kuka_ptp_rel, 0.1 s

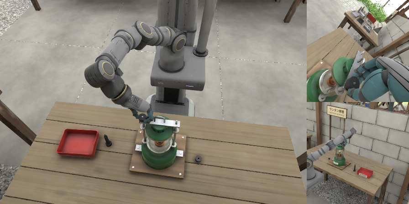R joints 41 55 64 42 -12 95 -78, 550 -60 291, 0 0 -100, 17 99 0, 18, tips 11 23 104, 19 55 105, 4 53 104. Torso joints 475. Base. Camera 908 44 868, -59 -11 -80, -15 99 -2

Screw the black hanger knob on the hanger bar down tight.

PTP_REL {A1 5.02, A2 -5.26, A3 0.55, A4 8.74, A5 0.89, A6 -9.55, A7 9.40}
GRIP(3.7)
SET_thumb({thumb_x 1.2, thumb_y 0.3, thumb_z -0.3})
